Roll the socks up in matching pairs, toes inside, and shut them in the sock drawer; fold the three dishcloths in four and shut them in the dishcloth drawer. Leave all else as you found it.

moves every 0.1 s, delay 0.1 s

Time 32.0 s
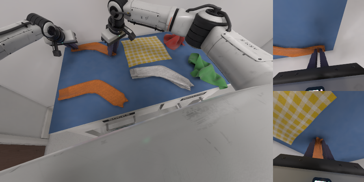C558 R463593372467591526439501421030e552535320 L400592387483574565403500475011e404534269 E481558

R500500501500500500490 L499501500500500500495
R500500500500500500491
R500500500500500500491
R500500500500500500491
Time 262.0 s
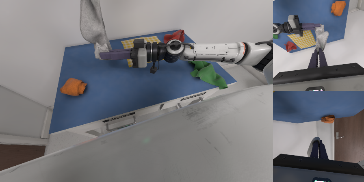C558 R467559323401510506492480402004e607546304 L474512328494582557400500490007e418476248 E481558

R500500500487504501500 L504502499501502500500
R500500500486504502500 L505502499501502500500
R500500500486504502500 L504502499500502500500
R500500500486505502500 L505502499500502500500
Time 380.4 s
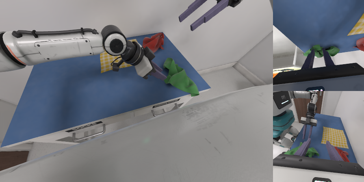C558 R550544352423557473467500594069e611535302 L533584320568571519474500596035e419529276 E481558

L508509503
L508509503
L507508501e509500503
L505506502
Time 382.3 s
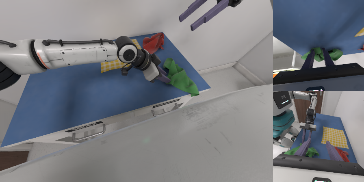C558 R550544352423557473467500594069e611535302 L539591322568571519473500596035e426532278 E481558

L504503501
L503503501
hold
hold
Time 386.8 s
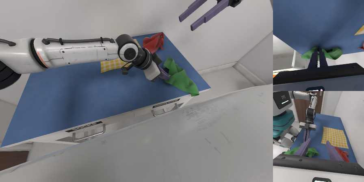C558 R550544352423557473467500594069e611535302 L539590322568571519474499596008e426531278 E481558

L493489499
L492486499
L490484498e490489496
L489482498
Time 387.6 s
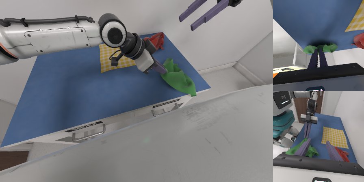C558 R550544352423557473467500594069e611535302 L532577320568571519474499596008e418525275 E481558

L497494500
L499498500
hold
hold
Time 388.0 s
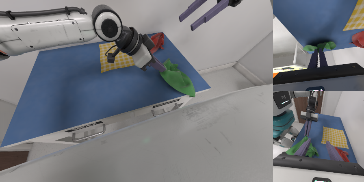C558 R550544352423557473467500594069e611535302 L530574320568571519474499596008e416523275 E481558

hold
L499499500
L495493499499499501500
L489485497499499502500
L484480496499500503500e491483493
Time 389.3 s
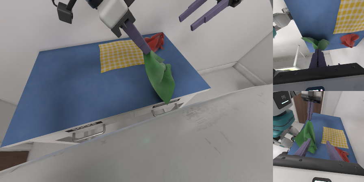C558 R550544352423557473467500594069e611535302 L509548315556581518470500595003e408508266 E481558

L478471496498500505500e499483491
L477471497498500506505
L475471497497499506500
L475470496498499506500
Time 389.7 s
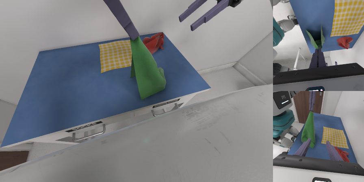C558 R550544352423557473467500594069e611535302 L499534313549586516469500595002e407500262 E481558

L474470496498499507500
R499500499 L475470497498499507500
R498501498 L477471497498499506500e507482492
R497500496 L478473497498499505500e508482492
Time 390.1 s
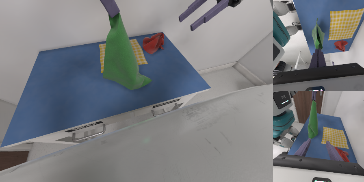C558 R550544352423557473467500594069e611535302 L488521312541590514468500595002e409493258 E481558

R496500493 L479474498498499505500
R494500492 L481476497498499505500
R493500491 L484478498499500505500
R492500490 L486480498499500504500
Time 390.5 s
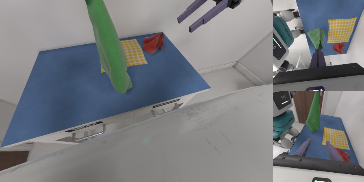C558 R548544349423558473467500594069e613535300 L479509310534593511467501594002e412486255 E481558

R492500490 L488481498499499503500
R492500489 L488482499500500503500
R492500488 L489483498500500503500
R492500489e507498493 L490483498499500503500
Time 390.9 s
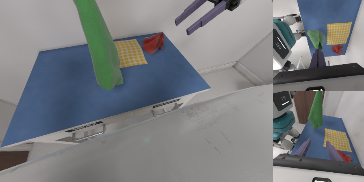C558 R544544344423558473467500594069e616536297 L473501310529595510467500594002e417482255 E481558

R492499490 L491484499499500503500
R493500491 L492487499e512489495
R494501492 L492488499499500502500e513487490
R495499493 L494490499e513486490
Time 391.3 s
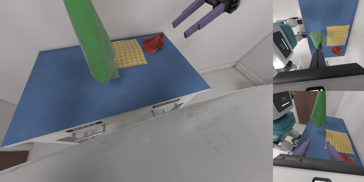C558 R540544340423558473467500594069e618536294 L469494309526596509467500594002e423478253 E481558

R497499495 L496492500500500501500e510489491
L497495500501499501500e506494494
R499500499 Le502498498
L500500500500500500500
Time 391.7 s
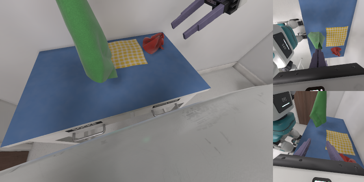C558 R539544338423558473467500594069e619536293 L467491309524597509467500594002e427474250 E481558

R500500500
hold
hold
hold
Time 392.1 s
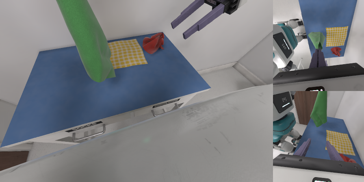C558 R539544338423557473467500594069e619536293 L467491309525597509467500594002e427474250 E481558

hold
hold
hold
hold
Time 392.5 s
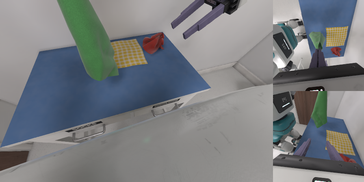C558 R539544338423557473467500594069e619536293 L467491309525597509467500594002e427474250 E481558

hold
hold
hold
hold
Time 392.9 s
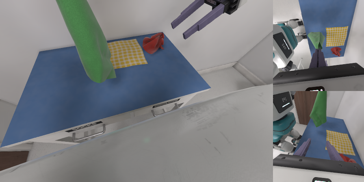C558 R539544338423557473467500594069e619536293 L467491309525597509467500594002e427474250 E481558

hold
hold
hold
hold
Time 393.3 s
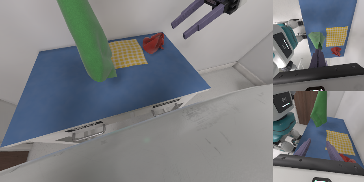C558 R539544338423557473467500594069e619536293 L467491309525597509467500594002e427474250 E481558

hold
hold
hold
hold
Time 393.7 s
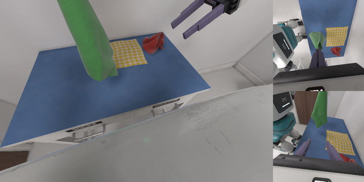C558 R539544338423557473467500594069e619536293 L467491309525597509467500594002e427474250 E481558

hold
hold
hold
hold
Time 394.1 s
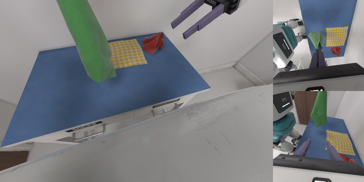C558 R539544338423557473467500594069e619536293 L467491309525597509467500594002e427474250 E481558

hold
hold
L496502501502504501500
L492503503504508502500
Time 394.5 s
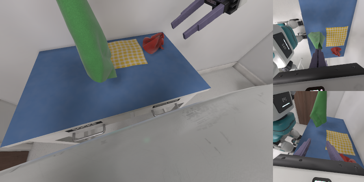C558 R539544338423557473467500594069e619536293 L467491309524597509468499595002e427474250 E481558

L490503503506511502500
L489504503507512503500
R499500500 L487504504508513503500
R498500500 L486505505508514503500
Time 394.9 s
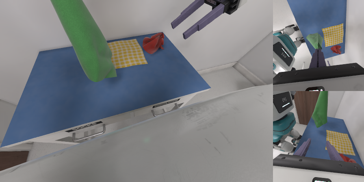C558 R539544338423557473467500594069e619536293 L462493310522596514485489598002e422474248 E481558

R496501499500501501500 L486505504508515504500e483502493
R495502498500501502497 L486505504508516504500e483502492
R494502498500502502500 L488503503509515503500
R491502498499502502500 L489504504508514503500
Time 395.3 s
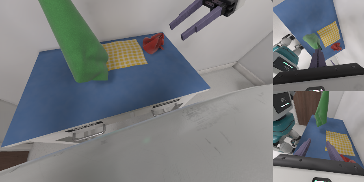C558 R537545337421556474468499595069e620536293 L456496312521595521509476597002e414476245 E481558

R490502497500502502500 L490503503506513505500
R489503496500503502500 L491503503505513506500
R488503496500504503500 L492503502505513506500
R486503497500503504500 L492503502505513506500
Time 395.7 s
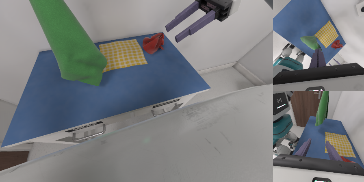C558 R532546336419553477472499596066e622537291 L452497313519595526531469590002e409478244 E481558

R485504496499503504500 L493502502505513506500
R484504496499504503497 L493502502505513506500
R483504495500505503500 L493502502505513506500e495501496
R483504495500505504500 L493502502504513505500e495501496
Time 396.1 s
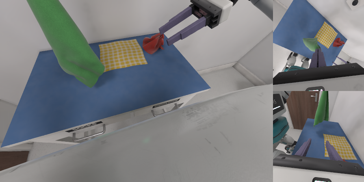C558 R525548334415549481478498597066e624538288 L449498314516594530551466579002e406480243 E481558

R482505495500504505500 L494502502504513506500
R481505495500504505500 L494502502505512506500
R481505495499505505500 L494502502504512506500
R480505494499505504497 L494502501503513507500
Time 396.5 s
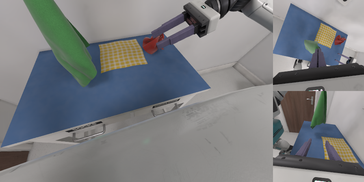C558 R517550332410543488485497599063e625538285 L446499315514593534569467565002e404481242 E481558

R480505494500505504500 L494502502503514507500
R480505494500505505500 L494502502503513507500
R480505495500505505500 L494502501503513507500
R480505495500505505500 L495502502503513507500
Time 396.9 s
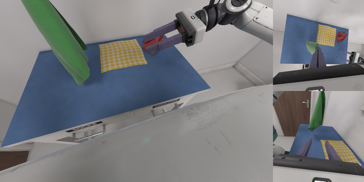C558 R508552329407536494493497600060e626539284 L443500316511593535584472547002e402482242 E481558

R480505494500505505500 L495502502503513506500e498501498
R480505494500505504497 L496502501503513507500e498500497
R480505495499505504500 L497500500503512507500
R481505495499504505500 L498500501502512506500
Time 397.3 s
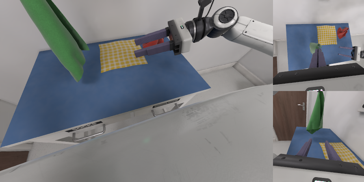C558 R500554327405531501500497600060e626540284 L441500316508592537593479530002e401483242 E481558

R482505494500504505500 L499501501501512506500
R482504495500505504500 L500501500501513505500
R482504495500504503500 L500500500501513505500
R483504496500504503496 L500500500501513506500
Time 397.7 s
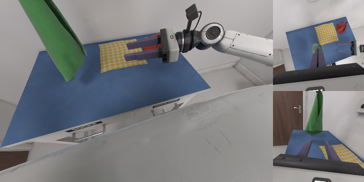C558 R490557324403523508508498600057e624543286 L441501316507592538599488509002e401484242 E481558

R485504496500504504500e494499508 L501500500501513506500
R486504496500504504500 L500500500501513505500
R487504497500504503500 L499500500501513505500
R487502495499502503500 L500500500501512505500e499499498
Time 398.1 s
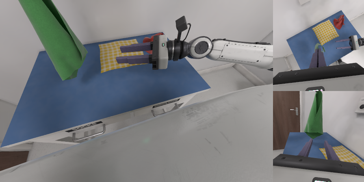C558 R484558322403518514514499599053e621543290 L441501317507592538599497488002e401485243 E481558

R487498491499500504500e492481514 L500500500501510504500
R491500494500501502497e491471513 L500499499501508503500e498498499
R495504502500503500500e492474511 L500500500501507502500e500500500
R496506503500503500500e492483508 L500500500500506502500
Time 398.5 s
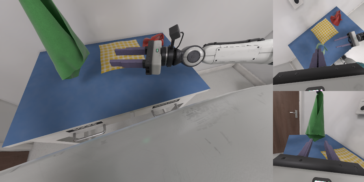C558 R479559320402514516516500599053e618536295 L441501316507592538596503474002e400485243 E481558

R497504501500502500500e496492505 L500500500500504502500
Re498497502
hold
hold
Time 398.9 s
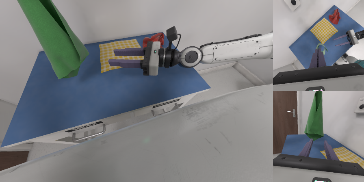C558 R478560321403514518518500598050e615531298 L441501316507592538595505469002e401484243 E481558

R500500500
hold
hold
hold
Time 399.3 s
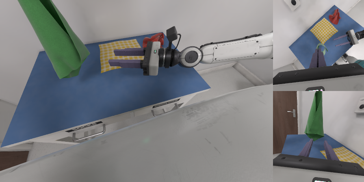C558 R478560321403514518518500598050e615531298 L441501316507592538595505469002e400484243 E481558

hold
hold
hold
hold
hold
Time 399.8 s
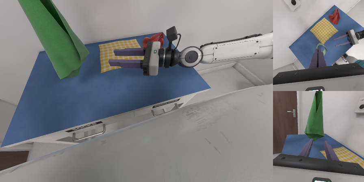C558 R478560321403514518518500598050e615531298 L441501316507592538595505469002e400484243 E481558

hold
hold
hold
hold
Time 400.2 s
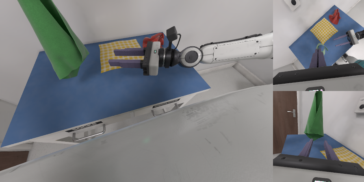C558 R478560321403514518518500598050e615531298 L441501316507592538595505469002e400484243 E481558

hold
L501500500500497499500
L501500500499493497500
L501500499499490496500
L501500499499488495500
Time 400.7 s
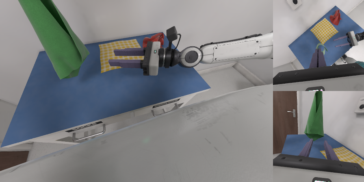C558 R478560321403514518518500598050e615531298 L441501316507592538597503474002e401484243 E481558

L501499499499487495500
L501500500499486494500
L501500499499485494500
L501500499499485494500
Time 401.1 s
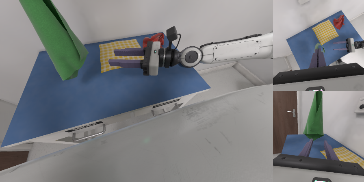C558 R478560321403514518518500598050e615531298 L441501316507592538600495494002e401484243 E481558

L501499499499484493500
L501500499499483493500
L501500499499483493500e501496496
L502500500499483493500
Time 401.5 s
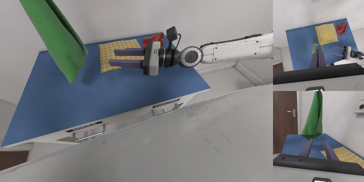C558 R478560321403514518518500598050e615531298 L442501316507592538598486516002e401484242 E481558

L502500499499484493500
L502500499498484493500
L501500499498484493500
L501500499499485494500
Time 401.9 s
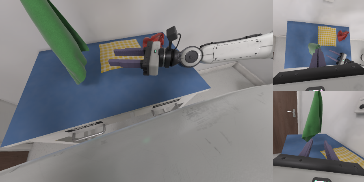C558 R478560321403514518518500598050e615530298 L443501315507592538586475544002e401482241 E481558

L501500499499486495500
L501500500499487495500e501496496
L501500500499489495500
L501499499499490496500
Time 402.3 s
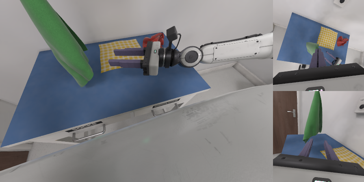C558 R478560320403514518518500598050e615531298 L443501315507592538572469562002e401481240 E481558

L500500499499492497500
L501500500500494497500
L500500500
hold
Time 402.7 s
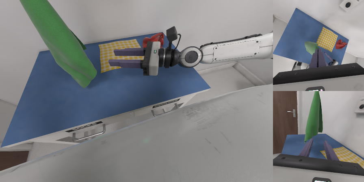C558 R478560321403514518518500598050e615531298 L443501315507592538562466571002e401481239 E481558

hold
hold
hold
hold
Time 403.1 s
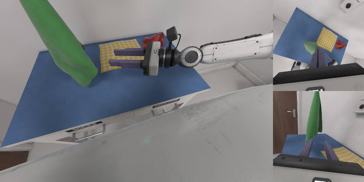C558 R478560321403514518518500598050e615531298 L443501315507592539561465571002e401481239 E481558

hold
hold
hold
hold
